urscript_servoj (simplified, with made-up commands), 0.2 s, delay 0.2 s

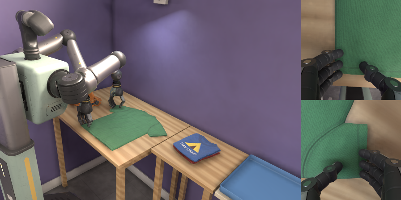R joints 101 -4 -128 62 -60 26 49, 623 -8 22, 1 -1 -100, -35 94 -1, 30, tips 0 -25 145, 23 23 147, 0 23 147, -23 23 147. L joints 111 -3 -120 123 -53 2 -70, 320 -24 22, 0 0 -100, -20 -98 0, 30, tips 0 25 145, 23 -22 146, 0 -22 146, -23 -22 146. Torso joints 677. Base. Camera -514 -985 788, 77 47 -43, 55 -84 6
right: servoj([1.7629, -0.0704, -2.2315, 1.0762, -1.0459, 0.4620, 0.8494])
right: rq_move(194)
right: set_thumb([0.000, -0.025, 0.145])
right: set_index([0.023, 0.023, 0.147])
right: set_middle([0.000, 0.023, 0.147])
right: set_ring([-0.023, 0.023, 0.147])
left: servoj([1.9426, -0.0545, -2.0941, 2.1531, -0.9212, 0.0323, -1.2275])
left: rq_move(195)
left: set_thumb([0.000, 0.025, 0.145])
left: set_index([0.023, -0.022, 0.146])
left: set_middle([0.000, -0.022, 0.146])
left: set_ring([-0.023, -0.022, 0.146])
set_torso([0.677])
set_base([0.000, 0.000, 0.0000])

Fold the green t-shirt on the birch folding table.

right: servoj([1.7579, -0.0695, -2.2317, 1.0773, -1.0434, 0.4570, 0.8508])
right: set_thumb([0.000, -0.024, 0.145])
left: servoj([1.9368, -0.0575, -2.0984, 2.1495, -0.9199, 0.0271, -1.2291])
left: set_index([0.023, -0.023, 0.146])
left: set_middle([0.000, -0.023, 0.146])
left: set_ring([-0.023, -0.023, 0.146])
